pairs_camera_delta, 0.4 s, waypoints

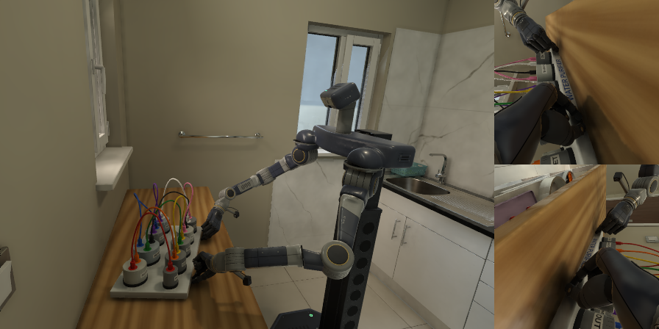R -205 336 1269, -71 71 -1, 27 26 -93, 0, tips 23 41 123, 18 50 123, 6 45 63, -10 43 56, -22 42 51. L -188 411 993, -74 66 13, 7 26 -96, 0, tips 15 -37 124, 16 -58 126, 6 -43 75, -10 -40 66, -21 -39 59. Base. Camera 1504, 6 -96 -26

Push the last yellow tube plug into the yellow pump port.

R: position x=-33 y=-3 z=+0 rotation rx=-0.1 ry=+0.6 rz=+1.7 thumb thumb_x=-6 thumb_y=+13 thumb_z=-5 index index_x=+1 index_y=-9 index_z=-4 middle middle_x=+0 middle_y=+0 middle_z=+2 ring ring_x=+0 ring_y=-1 ring_z=+2 little little_x=+1 little_y=-1 little_z=+1 | L: position x=-18 y=+1 z=-6 rotation rx=-0.1 ry=-1.0 rz=+0.3 grip=+1 thumb thumb_x=+0 thumb_y=+0 thumb_z=+0 index index_x=-2 index_y=-2 index_z=+0 middle middle_x=+0 middle_y=+0 middle_z=+0 ring ring_x=+0 ring_y=+0 ring_z=+0 little little_x=+0 little_y=+0 little_z=+0 | base forward=+0 left=+0 turn_left=+0.0
